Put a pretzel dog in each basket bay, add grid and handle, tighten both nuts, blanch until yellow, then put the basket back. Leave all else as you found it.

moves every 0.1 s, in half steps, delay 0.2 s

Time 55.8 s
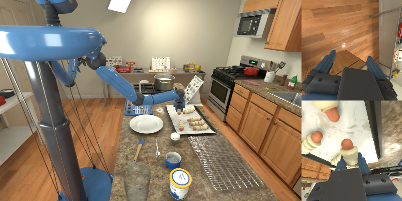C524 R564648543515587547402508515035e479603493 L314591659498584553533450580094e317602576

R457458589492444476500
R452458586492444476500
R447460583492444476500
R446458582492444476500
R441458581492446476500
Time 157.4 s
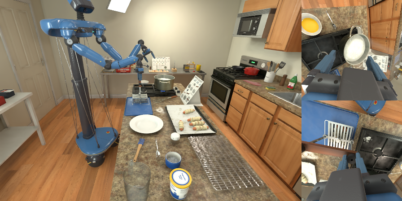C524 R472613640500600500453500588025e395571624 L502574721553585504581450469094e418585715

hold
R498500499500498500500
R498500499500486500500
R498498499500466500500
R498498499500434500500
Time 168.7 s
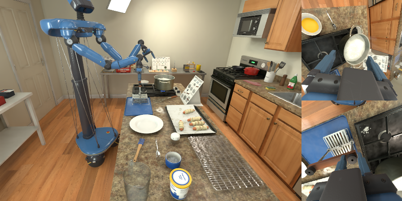C524 R472613640500600500506500600035e395571623 L502574721553585504581450469094e418585715

hold
hold
hold
R501498498500524500500
R501498498500550500500
R501498498500576500500
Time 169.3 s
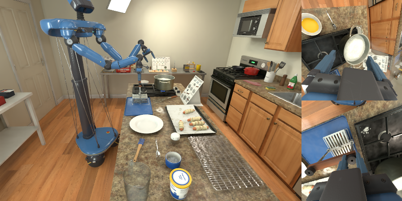C524 R471613640500600500505500600027e395571624 L502574721553585504581450469094e418585715

R500498500500596500500
R498500499500604500500
R498500499500606500500
R499500497500606500500
R499498497500606500500
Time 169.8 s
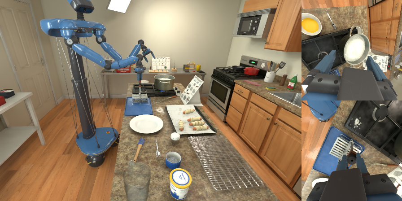C524 R472613640500600500573500569027e395571623 L502574721553585504581450469094e418585715

R499498497500606500500
R498500499500608500500
R498500499500608500500
R497500498500606500500
R497498498500606500500
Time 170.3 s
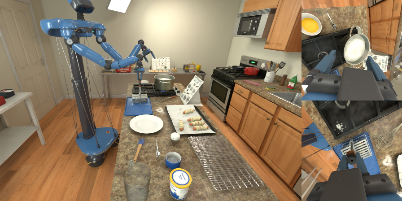C524 R472613640500600500596500473027e395571623 L502574721553585504581450469094e419585715

R498498499500606500500
R498498499500606500500
R498498499500606500500
R498498499500606500500
R500498500500606500500
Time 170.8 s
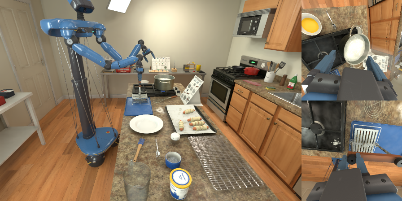C524 R472613640500600500527500404027e395571623 L502574721553585504581450469094e419585715

R499498502500606500500
R499498502500606500500
R499498502500606500500
R499498502500608500500
R499498502500608500500
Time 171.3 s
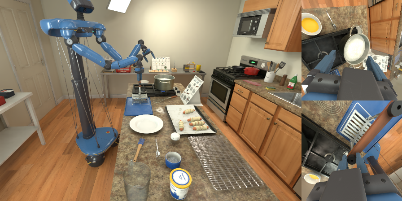C524 R471613640500600500432500427027e395571623 L502574721553585504581450469094e418585715

R499498502500606500500
R499498502500606500500
R500498500500606500500
R500498500500606500500
R500498500500604500500
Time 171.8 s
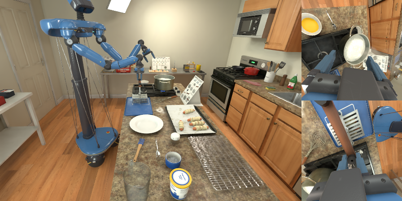C524 R471613640500600500402500520027e395571623 L502574721553585504581450469094e418585715

R500498500500584500500
R500498500500560500510
R499496497500532500508
hold
R500498500
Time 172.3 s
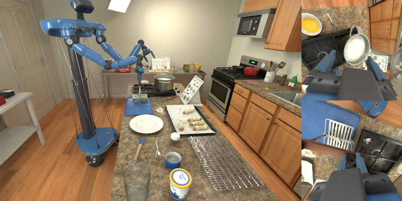C524 R471613640500600500450500587027e395571624 L502574721553585504581450469094e418585715

R499500502500498500500
R497500501500484500500
R498502499500464500500
R500502500500434500500
R500500500500408500500
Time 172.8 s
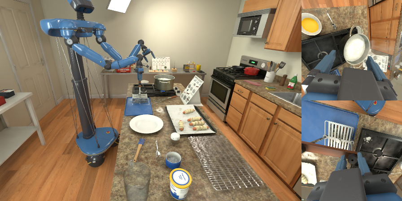C524 R471613640500600500450500586035e395571623 L502574721553585504581450469094e419585715

R500500500500396500500
R498500499500394500500
R497498501500394500500
R499498502500392500500
R500500500500392500500
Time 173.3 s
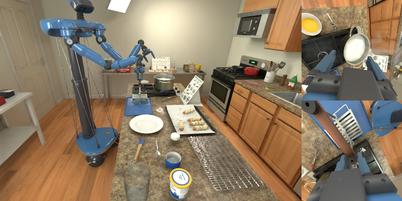C524 R472613640500600500402500520035e395571623 L502574721553585504581450469094e418585715

R500500500500394500500
R500500500500394500500
R500498500500394500500
R498498499500394500500
R498498499500394500500
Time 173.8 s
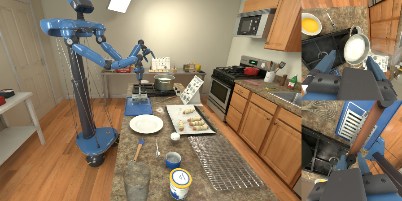C524 R472613640500600500433500426035e395571623 L502574721553585504581450469094e418585715

R500500500500392500500
R500500500500394500500
R500500500500394500500
R500500500500394500500
R498498499500394500500
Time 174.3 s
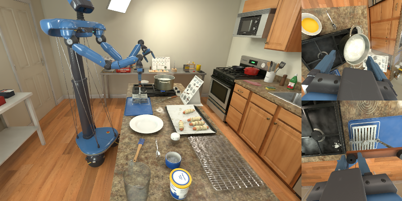C524 R472613640500600500529500404035e395571623 L502574721553585504581450469094e418585715

R497498501498392499500
R499500502498392499500
R500500500500394500500
R500498500500394500500
R500500500500392500500
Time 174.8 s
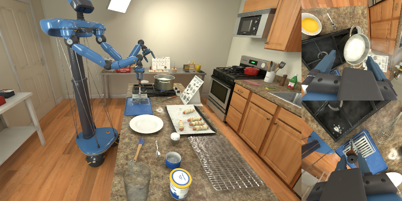C524 R471613640500600500597500475035e395571623 L502574721553585504581450469094e418585715

R500500500500394500500
R498498499500394500500
R498498499500392500500
R498500499500396500500
R500500500500412500500
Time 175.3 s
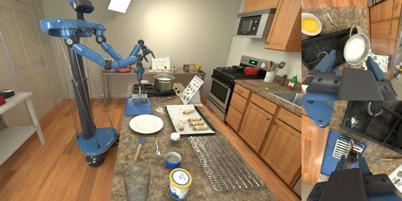C524 R472613640500600500571500570035e395571623 L502574721553585504581450469094e418585715

R499500502500432500500
R499498502500462500500
R500500500500488500500
hold
R498498499501500498480
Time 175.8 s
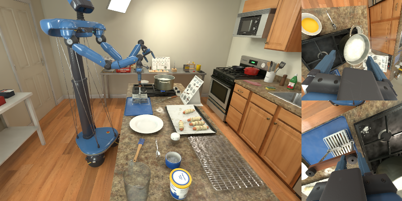C524 R471613640500600500507500600035e395571624 L502574721553585504581450469094e418585715

hold
hold
R500500500
hold
hold
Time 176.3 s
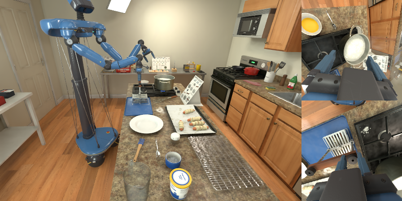C524 R471613640500600500506500600028e395572623 L502574721553585504581450469094e418585715

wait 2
R500500500500524500500
R500500500500550500500
R500500500500574500500
R500500500500596500500
R501500498500604500500
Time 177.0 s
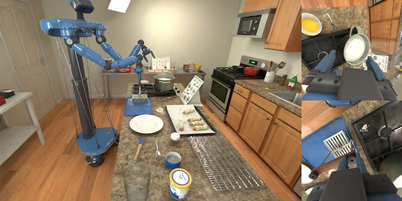C524 R471613640500600500525500597026e395571623 L502574721553585504581450469094e418585715

R501500498500606500500
R499500497500608500500
R499500497500606500500
R499500497500606500500
R498500499500606500500
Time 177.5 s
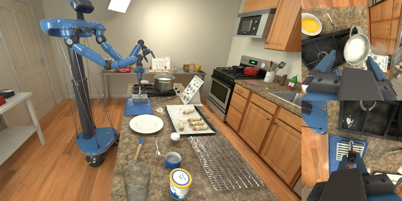C524 R472613640500600500594500534026e395571624 L502574721553585504581450469094e418585715

R497500498500608500500
R497500498500606500500
R498500499500606500500
R498498499500606500500
R498498499500606500500
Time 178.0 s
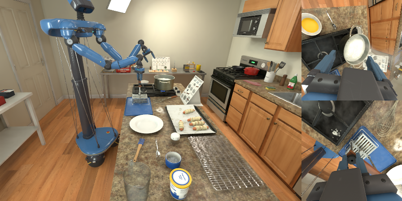C524 R472613640500600500578500437026e395571624 L502574721553585504581450469094e419585715

R498498499500606500500
R498498499500606500500
R497498501500608500500
R497498501500606500500
R499498502500606500500
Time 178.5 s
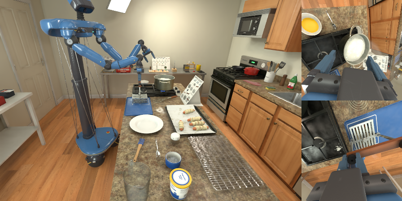C524 R472613640500600500487500401026e395571623 L502574721553585504581450469094e419585715

R499498502500606500500
R499498502500606500500
R499498502500606500500
R499498502500606500500
R499498502500606500500
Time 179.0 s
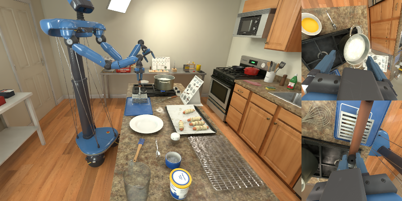C524 R471613640500600500408500460026e395571623 L502574721553585504581450469094e418585715

R500498500500608500500
R500498500500606500500
R500498500500602500500
R500498500500584500500
R500498500500560500510
